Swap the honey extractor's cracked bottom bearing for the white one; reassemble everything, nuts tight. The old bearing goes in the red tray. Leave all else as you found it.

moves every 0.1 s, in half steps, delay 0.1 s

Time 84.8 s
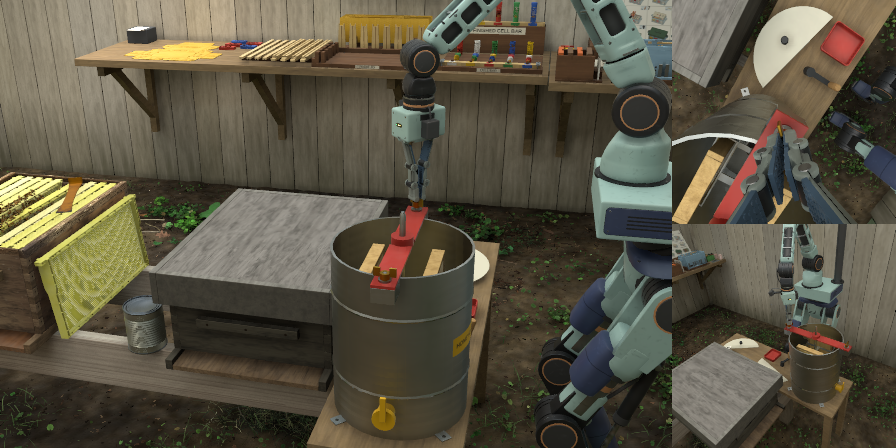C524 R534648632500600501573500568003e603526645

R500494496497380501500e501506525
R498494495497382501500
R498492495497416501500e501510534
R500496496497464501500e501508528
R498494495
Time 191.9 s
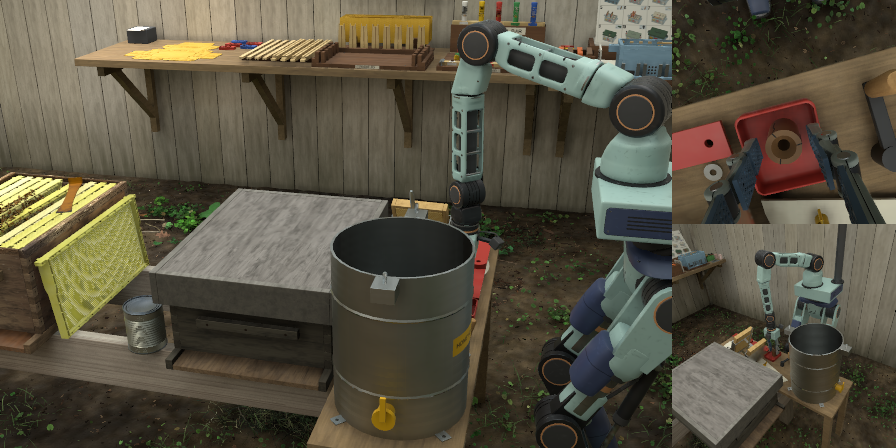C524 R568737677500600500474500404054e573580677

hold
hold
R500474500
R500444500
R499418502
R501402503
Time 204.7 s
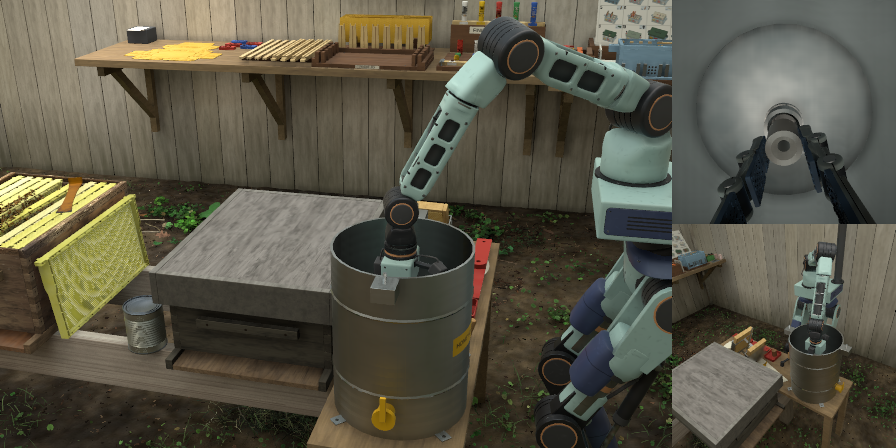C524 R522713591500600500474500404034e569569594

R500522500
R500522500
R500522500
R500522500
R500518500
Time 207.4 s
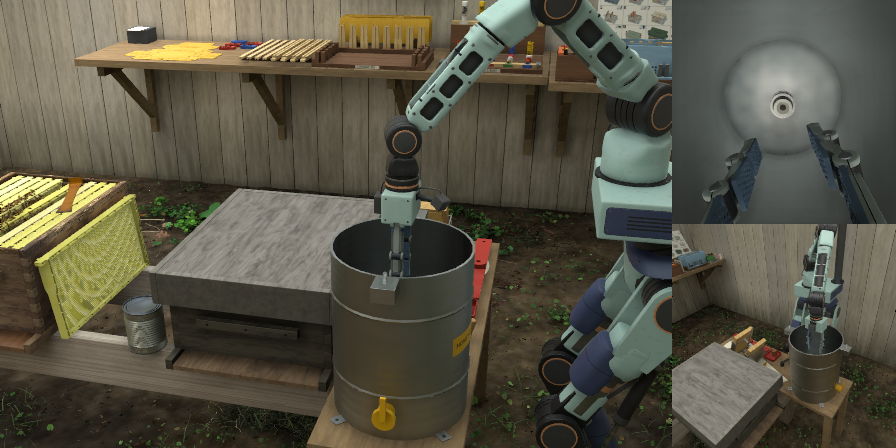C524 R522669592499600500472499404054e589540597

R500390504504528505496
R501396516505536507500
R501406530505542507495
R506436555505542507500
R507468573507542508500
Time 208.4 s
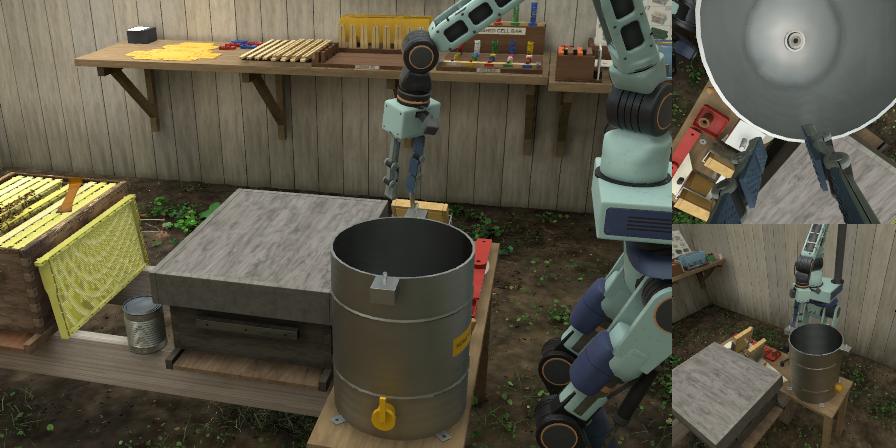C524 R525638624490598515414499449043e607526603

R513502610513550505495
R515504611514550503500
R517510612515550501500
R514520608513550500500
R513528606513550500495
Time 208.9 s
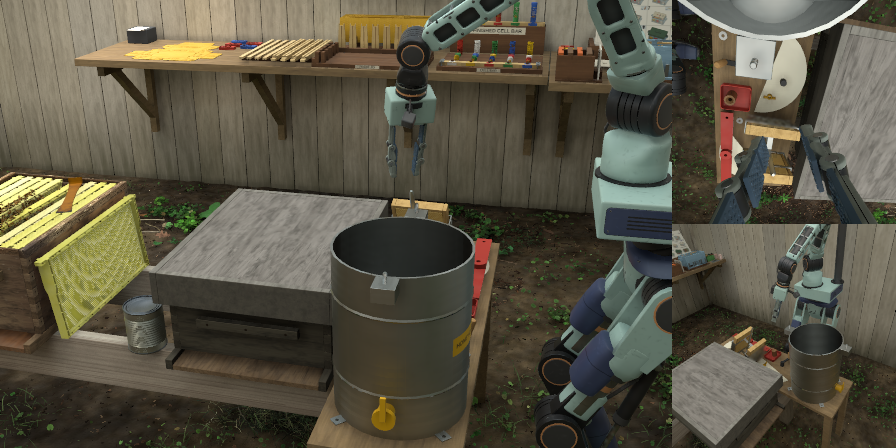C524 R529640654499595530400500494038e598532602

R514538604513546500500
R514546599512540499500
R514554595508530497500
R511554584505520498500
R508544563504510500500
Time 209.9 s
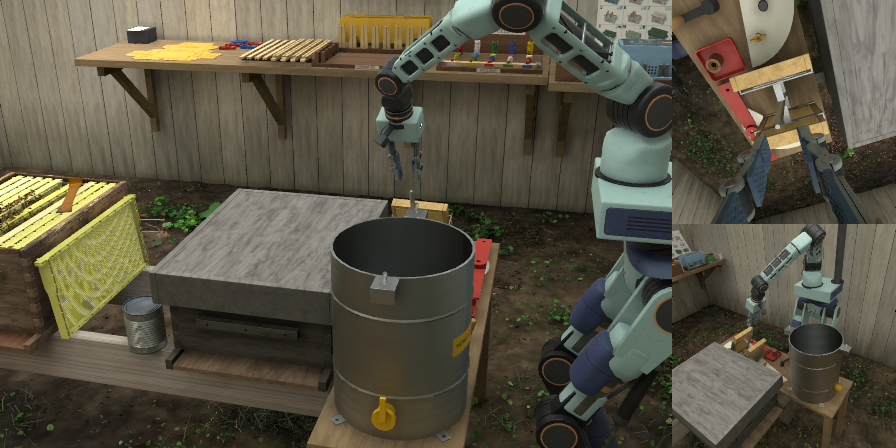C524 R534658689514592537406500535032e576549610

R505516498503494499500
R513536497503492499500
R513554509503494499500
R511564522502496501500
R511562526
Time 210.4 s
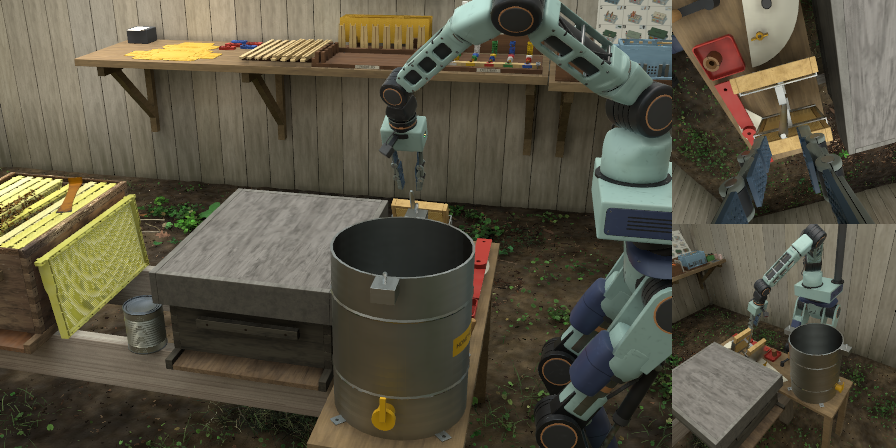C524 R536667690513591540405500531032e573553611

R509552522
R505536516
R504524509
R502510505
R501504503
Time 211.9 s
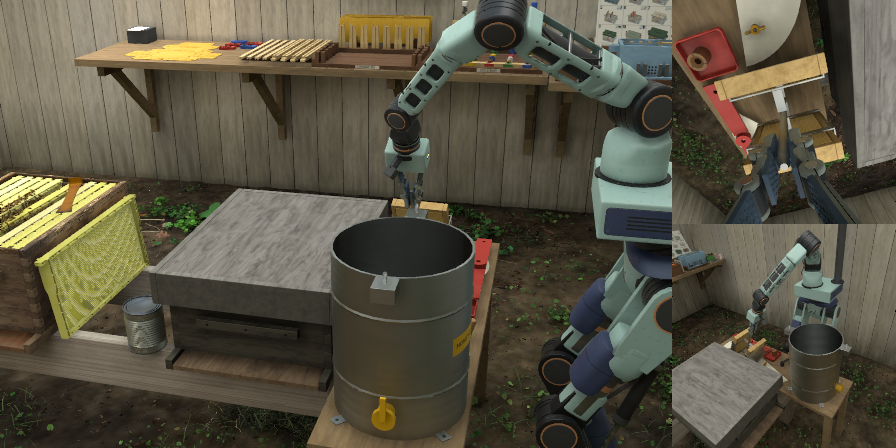C524 R537678695512591540405499530011e569558615

R503496508497500501500
R504492518493500501500
R509486534487500503500
R515482546484500505500
R518480557480502508500
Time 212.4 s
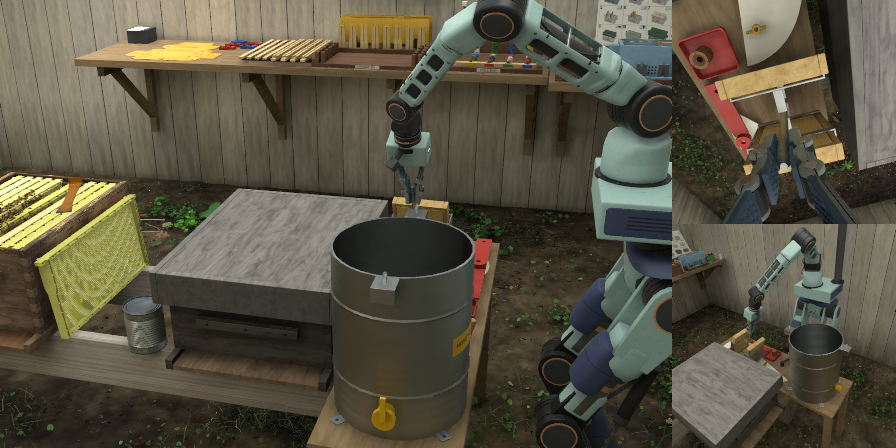C524 R539675701510594532404500529011e571553626

R519480564478502509500
R520482566478500509500
R522486567478500509500
R519490564478502507500
R517492558480502508500
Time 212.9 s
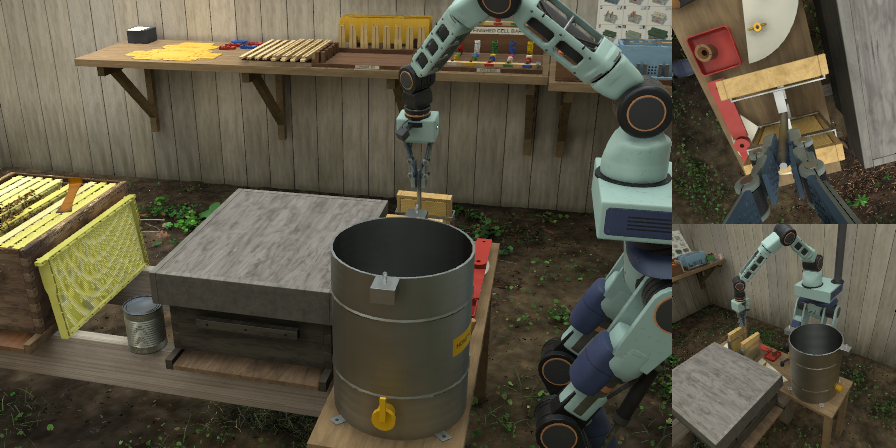C524 R544672718504599510405501530011e578549652

R515496546486500506500
R509496534491500504500
R507498522494500504500
R503498515496500503500
hold
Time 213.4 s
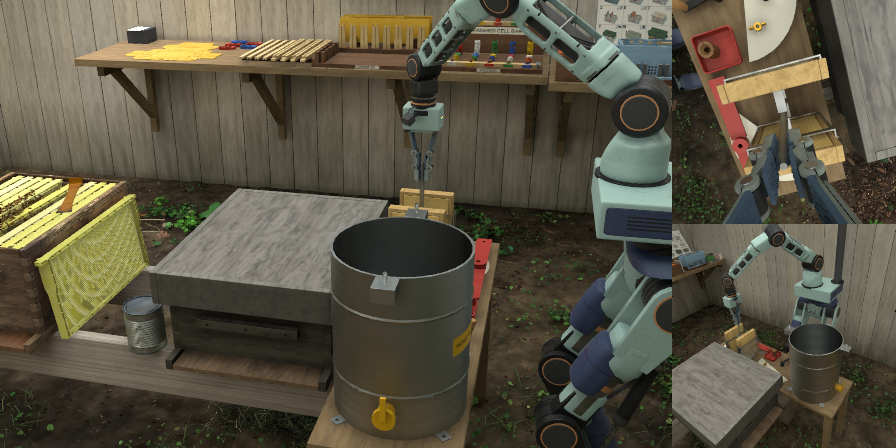C524 R547671726500600500405500530011e582551664

R499498502
hold
hold
R499478502
R500456500e506482485
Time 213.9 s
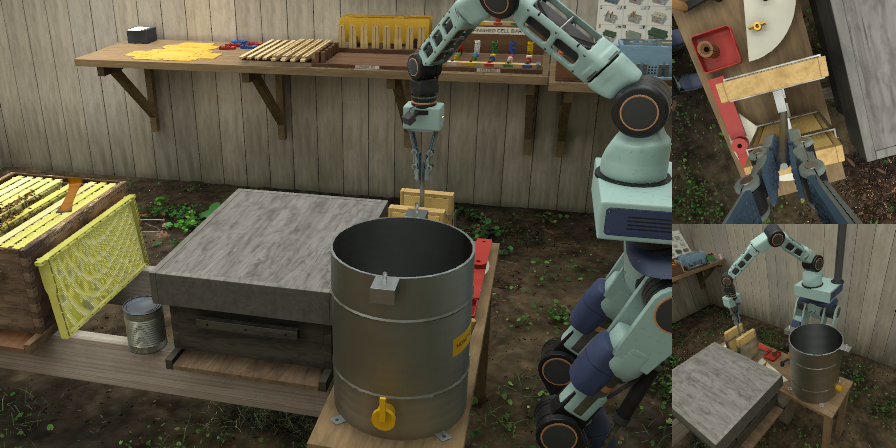C524 R547671726500600500405500530011e582551664

R498422499
R496398494499498502500
R495374479500492500500
R493372465500488500500
R491380452500484500500
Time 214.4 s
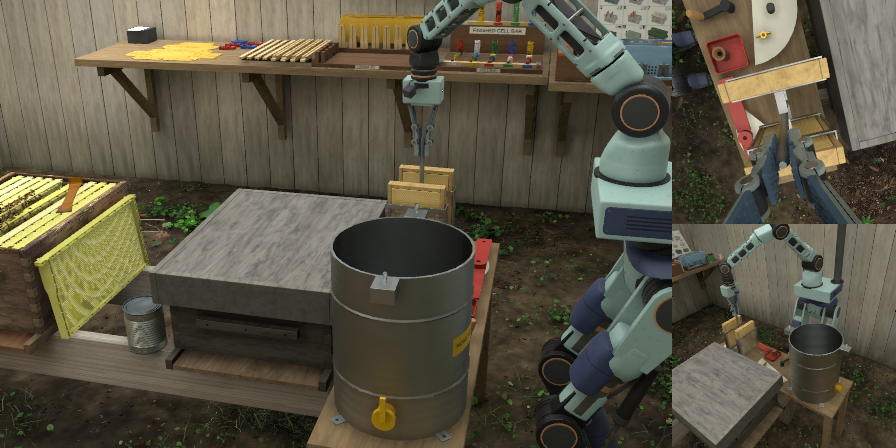C524 R546647722500600500403500525011e588540655

R488392444500482500500
R489394443500480500500
R490390441499480502500
R489390443499480502500
R489392443500480500500
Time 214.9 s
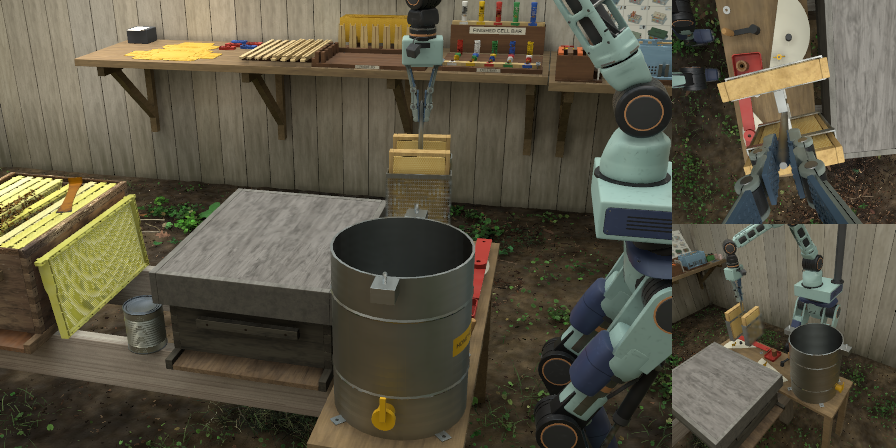C524 R543619705500600500400500505011e600528644

R487392442500480500500
R489392443500480500500
R489394443499480502500
R488392440499480502500
R488392440499482502500
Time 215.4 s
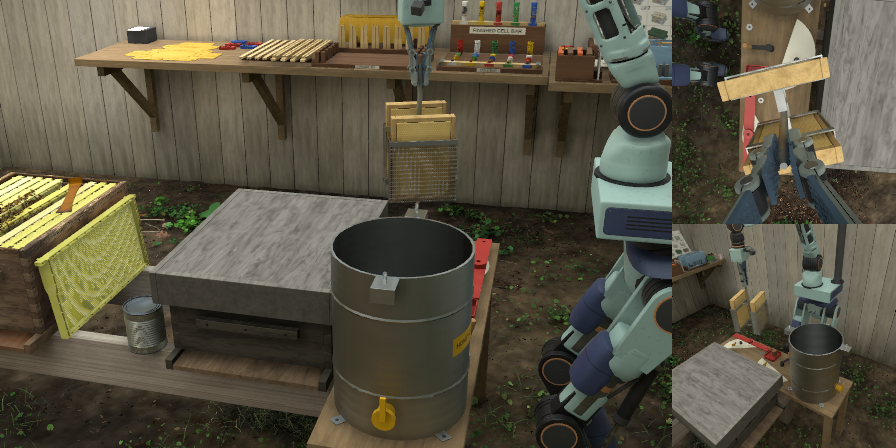C524 R540593690500600500401500487011e609522637

R490394441500482500500
R488400435500478500500
R487408428500476500500
R485420416499472502500
R483434406499468502500
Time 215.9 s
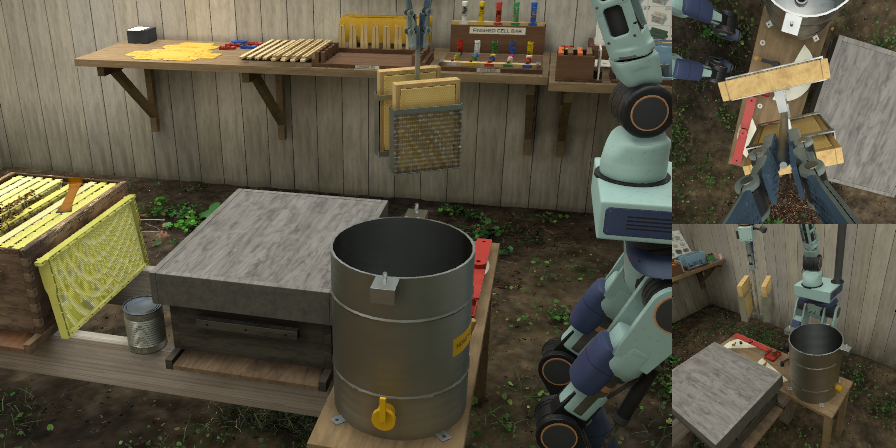C524 R537573673500600501405501467011e613520633

R482452399497466501500
R482468394497464501500
R482480390500464500500
R482486390500464500500
R483488392499464502500
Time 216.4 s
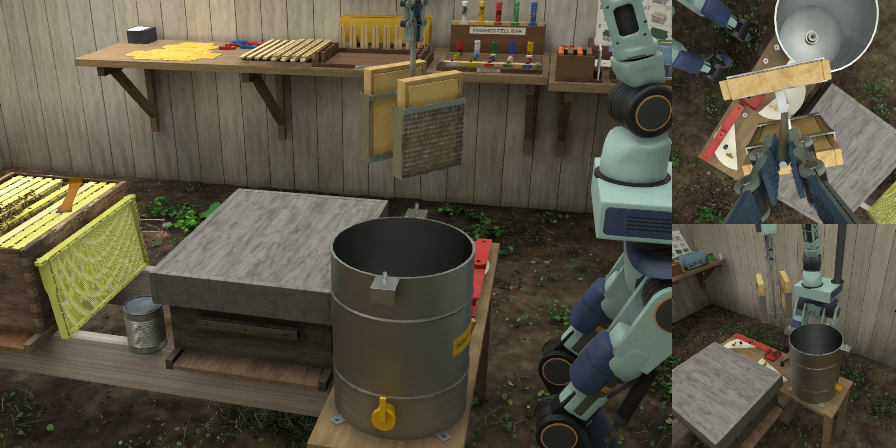C524 R531568641500600501424501435011e615519627

R483488392497462501500
R483486392498464499500
R482486390500464500500
R482488390499464502500
R483488392497464501500
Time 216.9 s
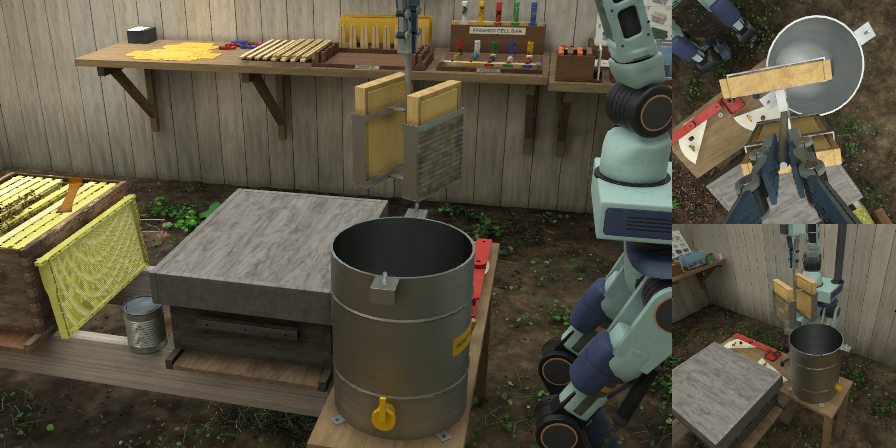C524 R526568614500600501448501415011e611521620

R484492400497466501500
R486500414497470501500
R492516437500478500500
R497536458500486500500
R501562480500492500500e509498487
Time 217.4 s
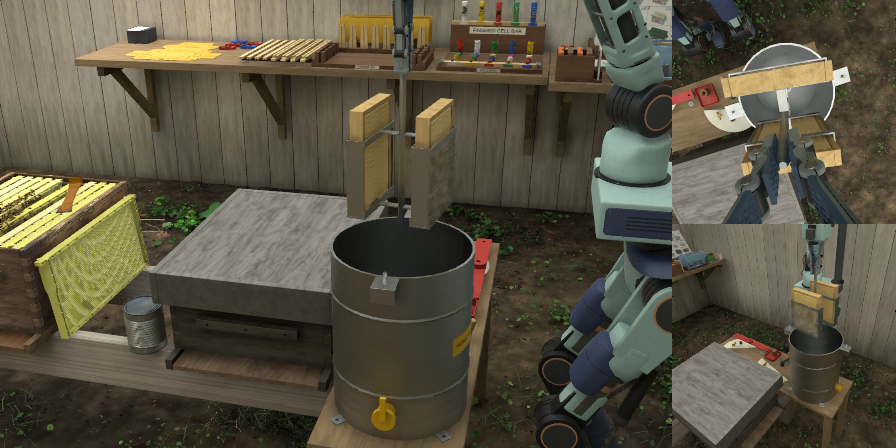C524 R522576592500600500472500404011e605524614

R503580495
R505590503
R504592505
R505592503
R504594500
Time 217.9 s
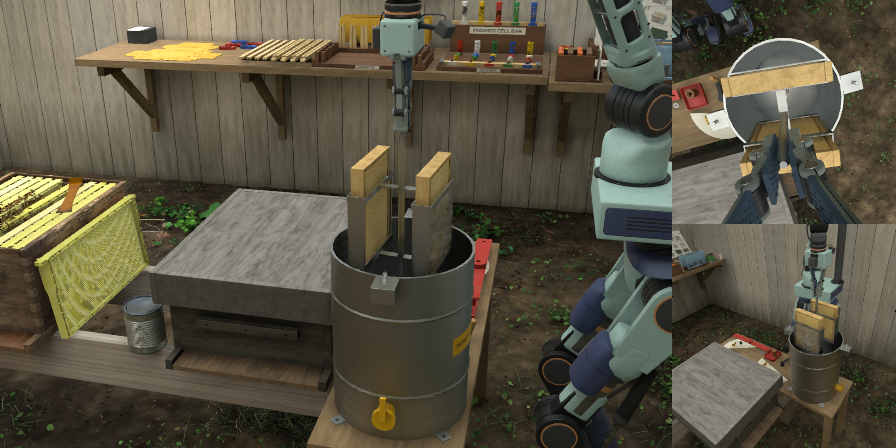C524 R522606592500600500472500404011e607524613

R504594502
R504590502
R505580503
R506566501
R504548502
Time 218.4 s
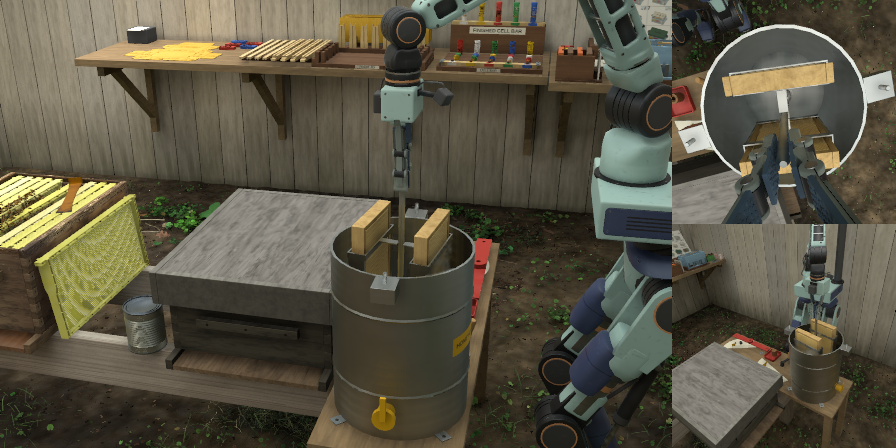C524 R523632592500600500472500404011e602527611

R502534501
R502524501
R504520502
R504518502
R504514502
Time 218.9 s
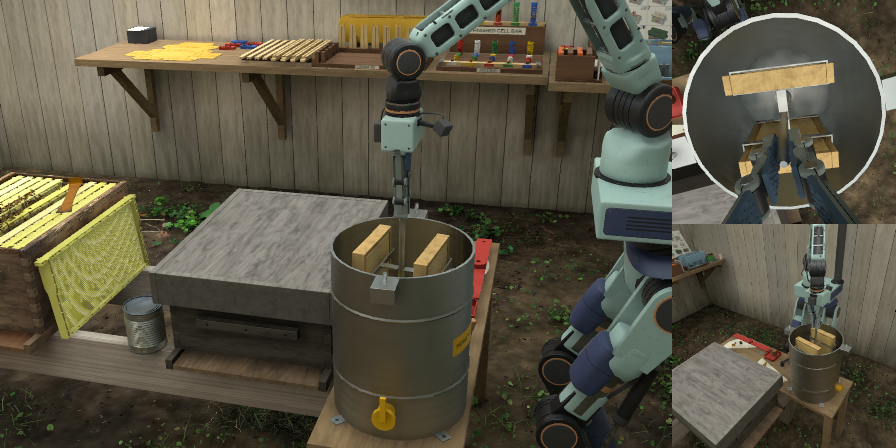C524 R523642592500600500472500404011e597530610

R504502502
R502490501
hold
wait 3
R504484500
R504482500
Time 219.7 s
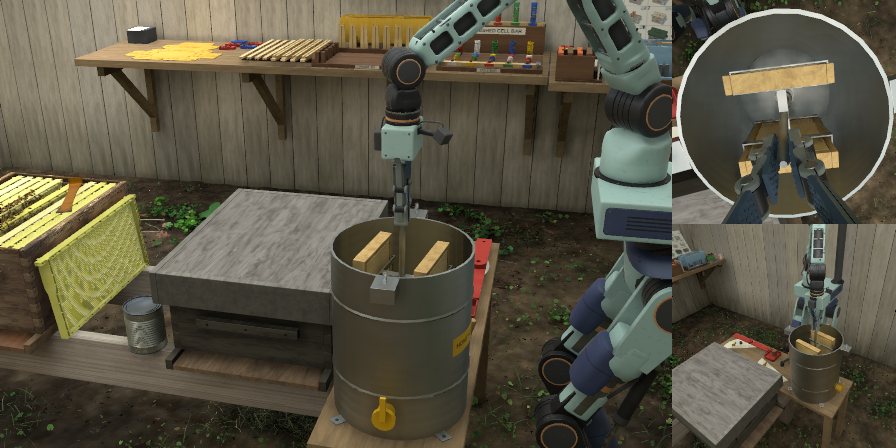C524 R523643592500600500472500404011e597530610

hold
hold
hold
R502476501
R502464501
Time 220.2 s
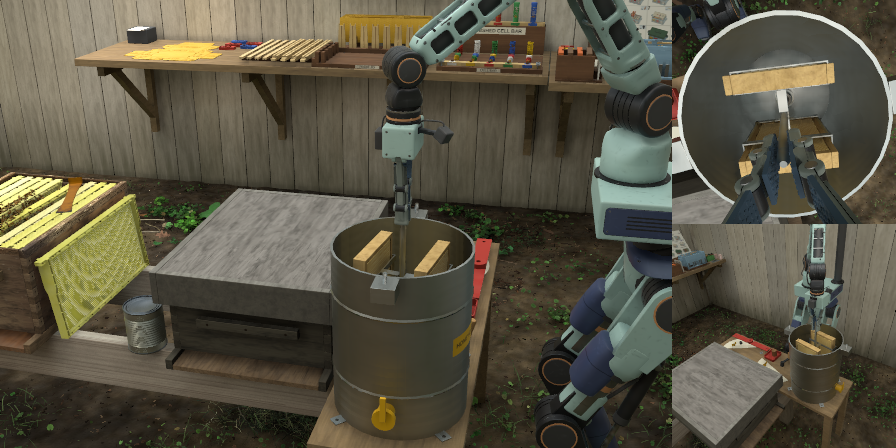C524 R523642592500600500472500404011e597530610

R502456501
R504460500
R510472498
R515486497
R514498498
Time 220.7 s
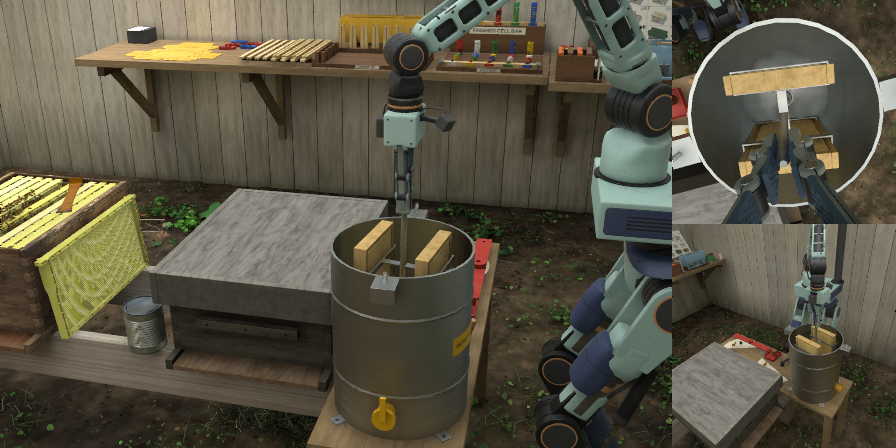C524 R525638592500600500472500404011e600528610

R507508499
R503512499
R502508501
R504504500
hold
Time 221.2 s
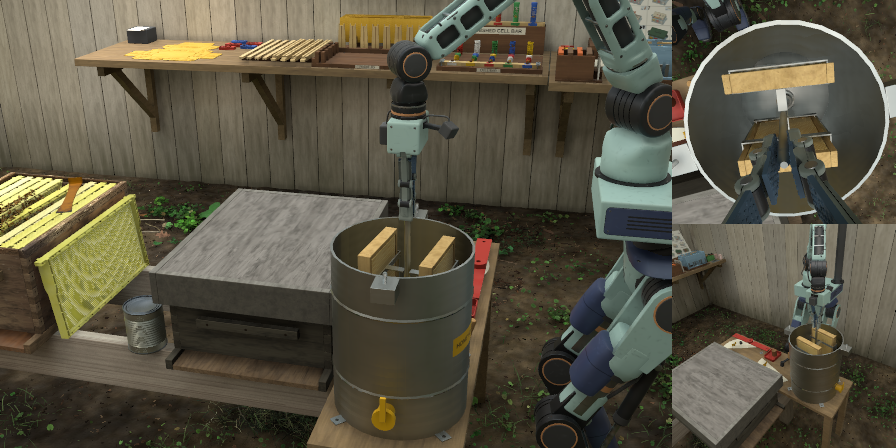C524 R525641592500600500472500404011e599528610

hold
hold
R502492501
R500480500
R496468503
R492460503
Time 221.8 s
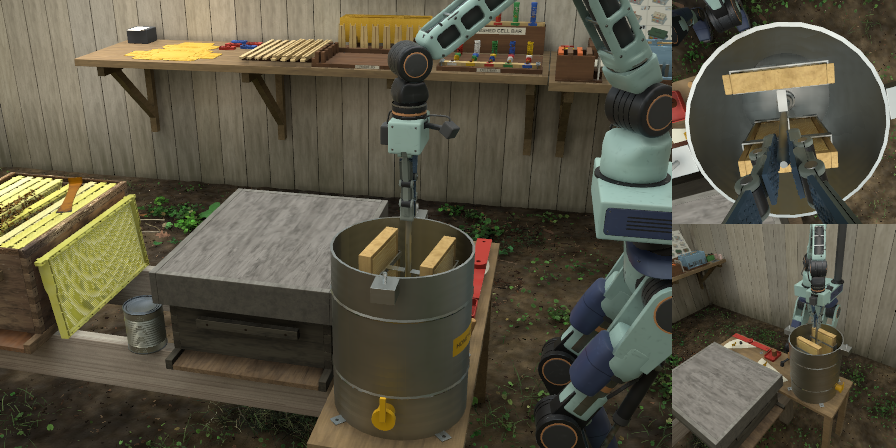C524 R525640592501600500472500404011e600528610

R484466505
R478482507
R483498507
R492508503
R498512499
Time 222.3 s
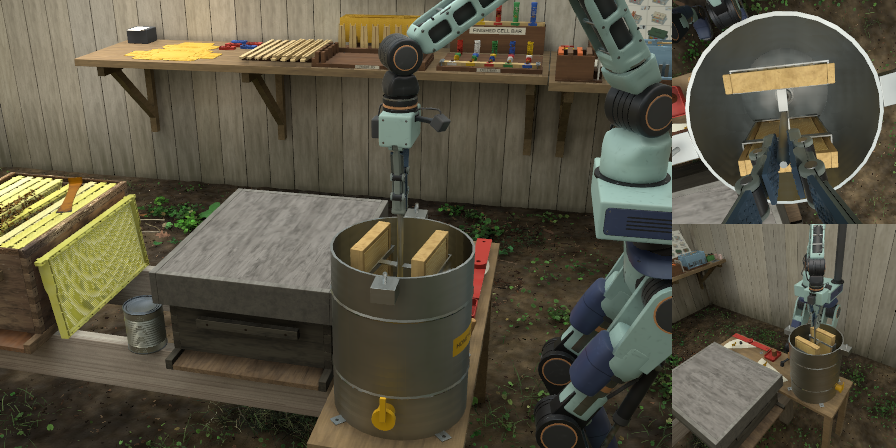C524 R521639593500600500472500404011e597530610

R503510499
R504506500
hold
hold
R502494501
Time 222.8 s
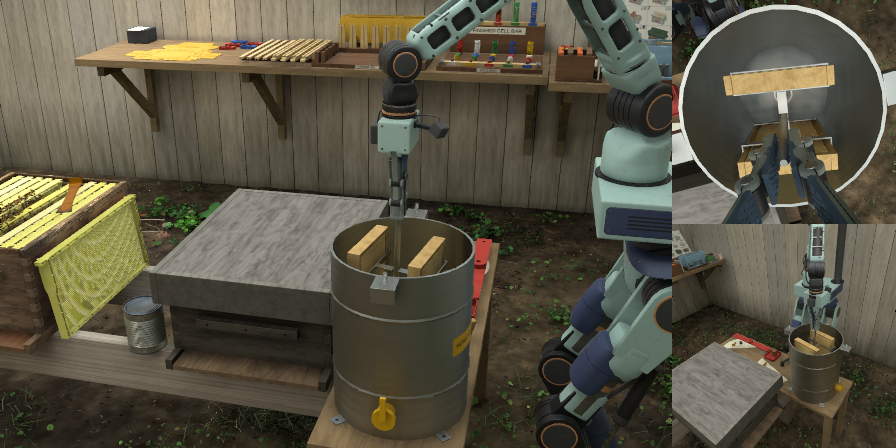C524 R521640593500600500472500404011e596530610

R502482501
R504472502
R504462502
R511464505
R516480508
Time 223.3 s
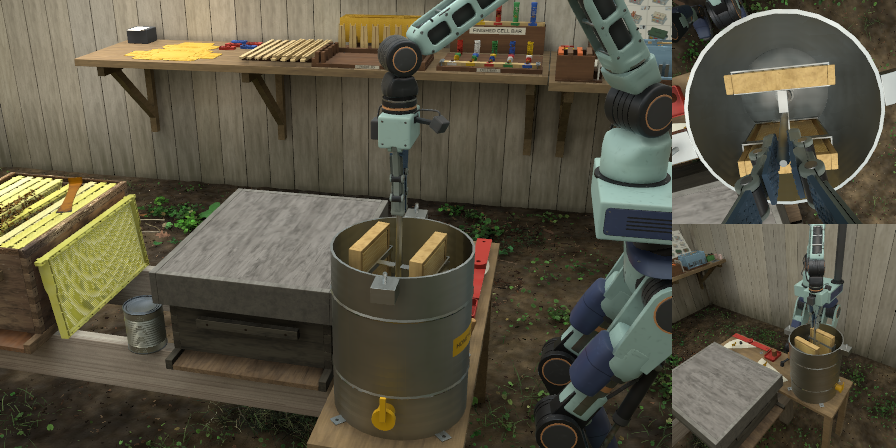C524 R522637594500600500472500404011e598529611

R513498509
R508508506
R504512502
R503510499
R504506500
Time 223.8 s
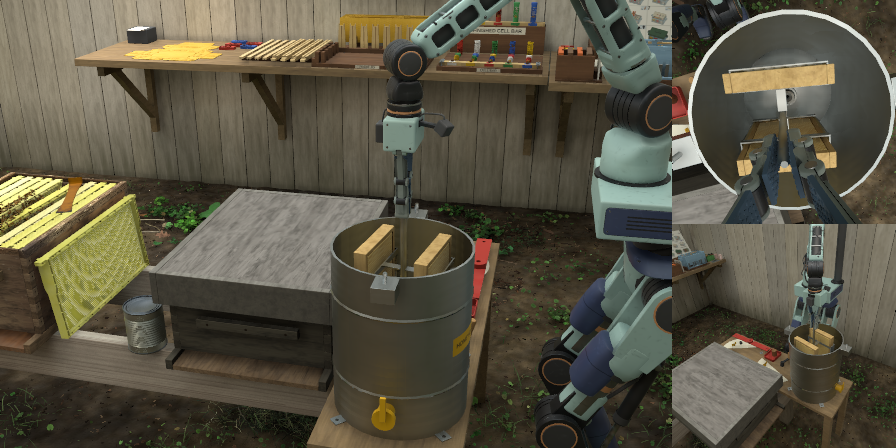C524 R523640594500600500472500404011e598529611

hold
hold
R502494501
R503482499
R500470496
R497460492
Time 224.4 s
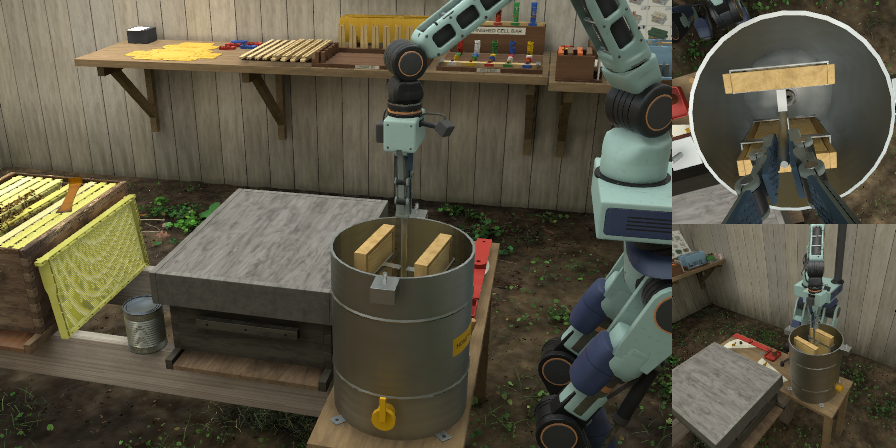C524 R524640594500600500472500404011e599528611

R495466484
R495480479
R497498483500500500500
R498508490
R502514496
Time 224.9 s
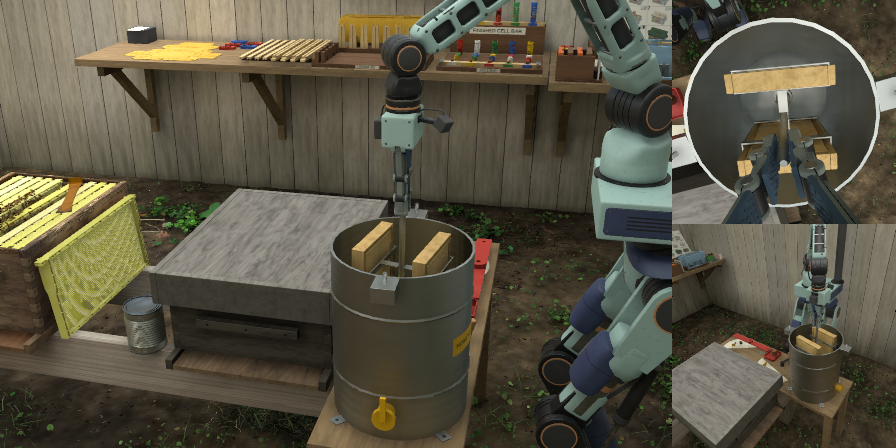C524 R522639590500600500472500404011e598530609

R502510501
R504506502
hold
hold
R504494502
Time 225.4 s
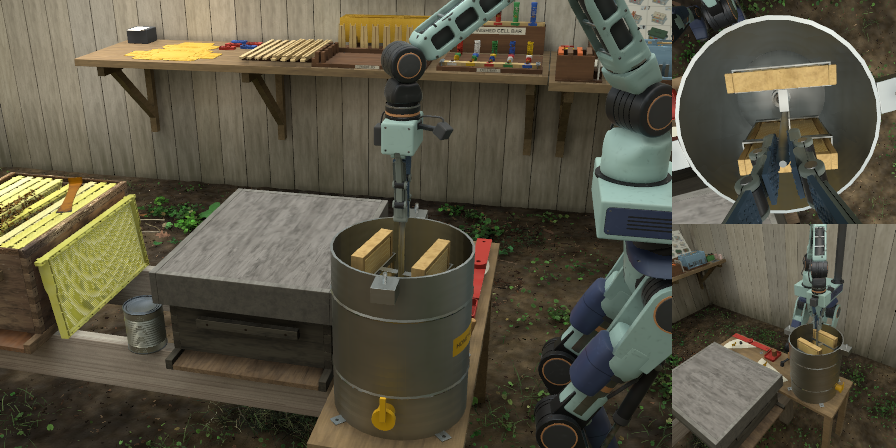C524 R522640590500600500472500404011e597530609

R504482502
R505470503
R508460502
R517464502
R522480505
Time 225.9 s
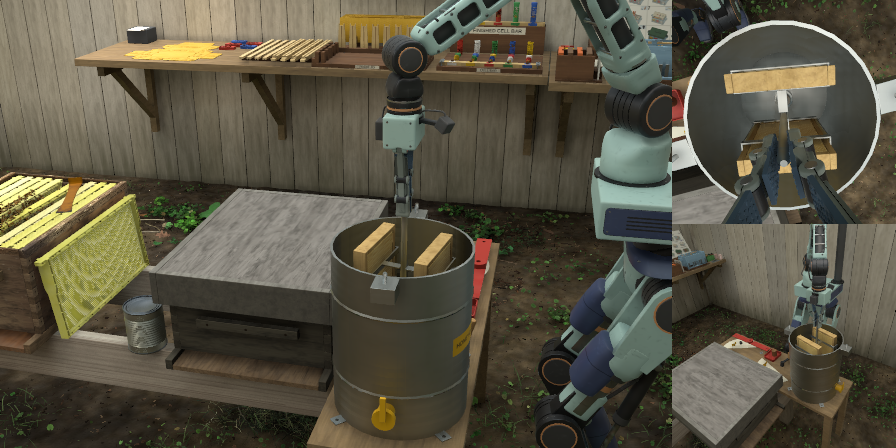C524 R524637591500600500472500404011e600528610

R521498504
R513508502
R506514501
R504512502
R502502501
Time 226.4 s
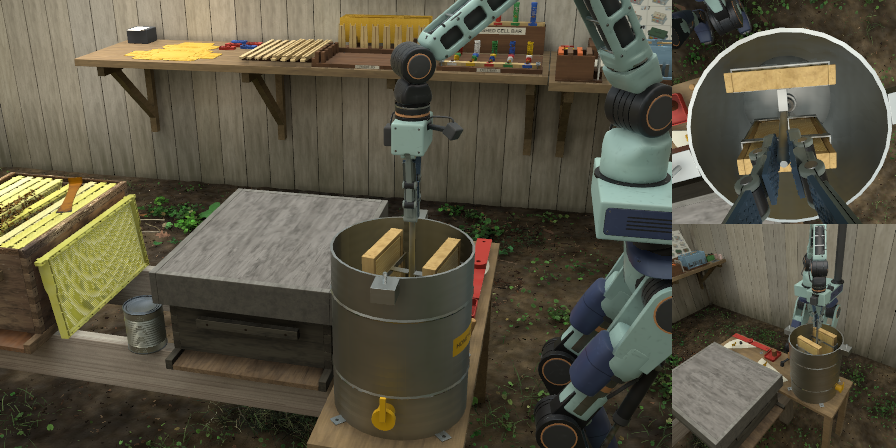C524 R527642591501600500472500404011e600528610

hold
hold
hold
R496494503
R491504504
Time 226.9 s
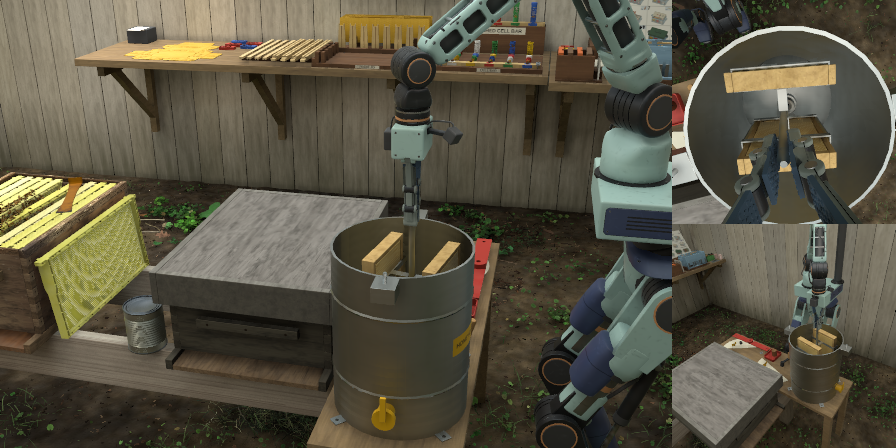C524 R527643591500600500472500404011e599529610

R488510505
R489508503
R491510504
R491518504
hold
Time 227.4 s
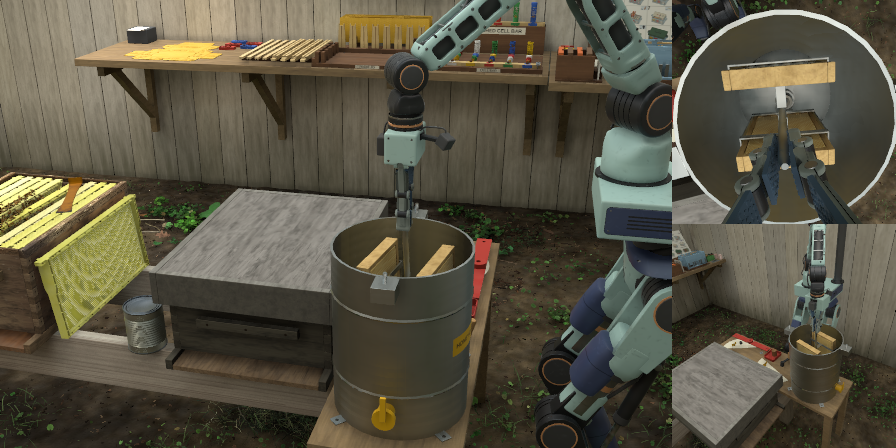C524 R523646592499600500472500404011e595531610

hold
hold
R506496501
R504474500
R503452499
R500432500
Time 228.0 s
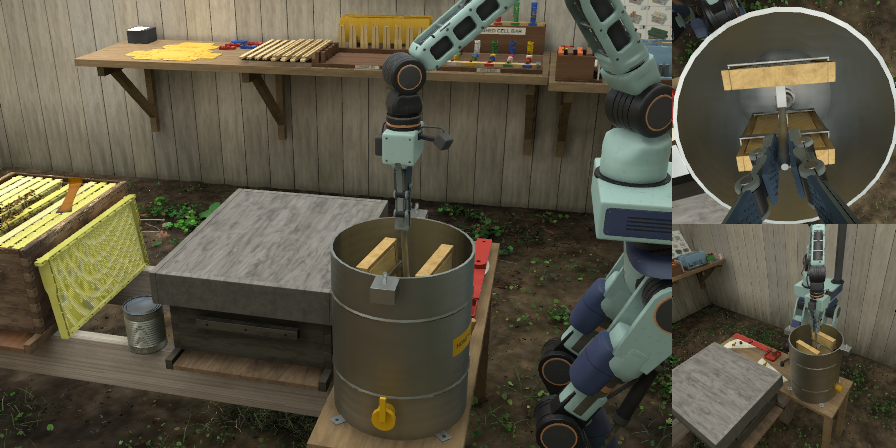C524 R523645592501600500472500404011e597530610

R500436500
R500450500
R500466500501500503500
R498474499502500505500
R499478497501500507500
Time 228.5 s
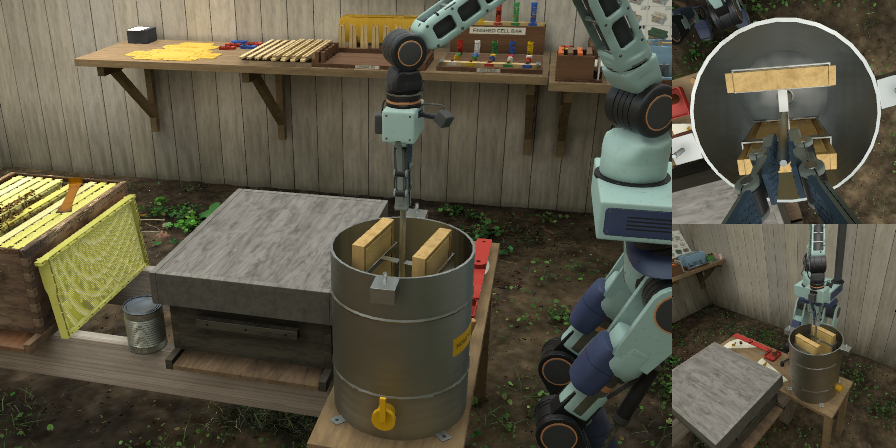C524 R523635592499600501472500404011e601527611

R499482497501500507500
R501484498501500507500
R501484498501500507500
hold
R502486501
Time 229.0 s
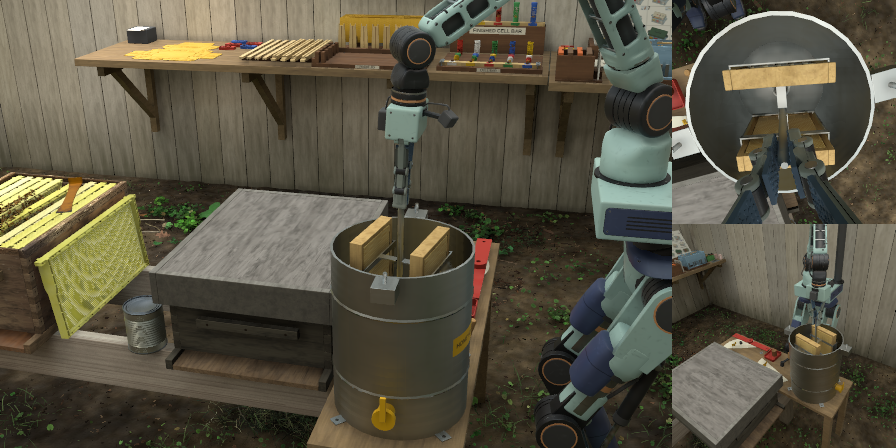C524 R522634591493600501472499404011e603526611

hold
hold
R504492502
R505498503502500501500
R505506503e497504487
